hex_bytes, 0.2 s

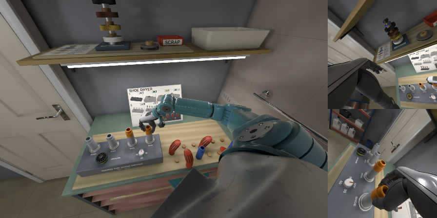R -89 489 398, -1 100 -3, -95 0 31, 31, tips 16 22 124, 21 67 125, 4 68 125. L -192 -53 247, 0 100 0, 67 0 -74, 96, tips 15 12 123, 21 -106 124, 4 -106 125. Base. Camera 677, 0 64 77, 100 0 0

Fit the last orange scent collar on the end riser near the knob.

800800800800800800A527FF7E17FF7F88248037F3822802800800800800800800000800800800800800800800800800800800800
